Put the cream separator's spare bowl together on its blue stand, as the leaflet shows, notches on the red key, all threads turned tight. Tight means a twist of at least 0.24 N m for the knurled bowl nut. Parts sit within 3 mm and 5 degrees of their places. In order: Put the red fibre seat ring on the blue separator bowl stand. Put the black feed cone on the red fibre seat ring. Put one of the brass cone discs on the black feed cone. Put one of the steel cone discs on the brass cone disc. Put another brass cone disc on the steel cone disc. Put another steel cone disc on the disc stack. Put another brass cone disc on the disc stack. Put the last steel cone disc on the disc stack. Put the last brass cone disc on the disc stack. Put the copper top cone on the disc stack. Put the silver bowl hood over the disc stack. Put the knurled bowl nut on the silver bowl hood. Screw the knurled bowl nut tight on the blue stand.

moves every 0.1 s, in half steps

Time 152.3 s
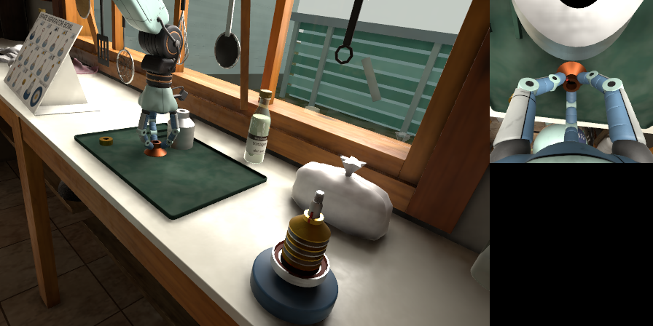C525 R458579437500600501549501413022t500481646i516509646m483510646e426462378

R500498500i495497498
R500496500
R500492500
R500488500
R500480500
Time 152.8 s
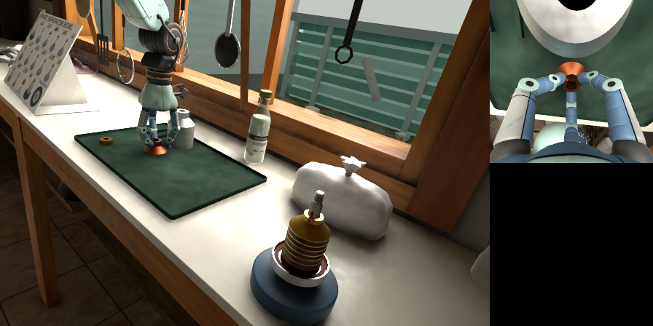C525 R458577436500600501549501413022t500482646i516510647m483510646e425461377

R500474500
R500474500i494496498m505497498
R500480500t500505498i493495497m506497497
R500490500t500506498m507496497
hold
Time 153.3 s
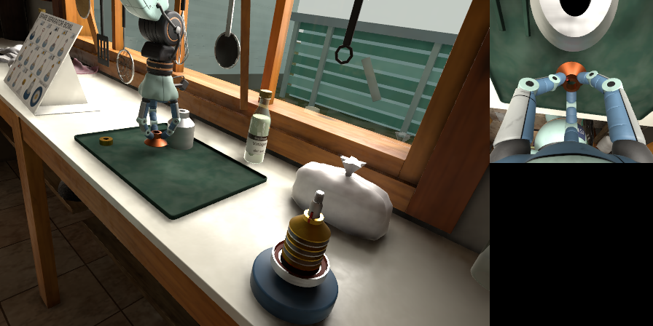C525 R458572437500600501549501413022t500482647i516509647m483510646e424459375

hold
R501482498500498500500
R505464494501496498500
R517446477507486494500
R530436459511474490500
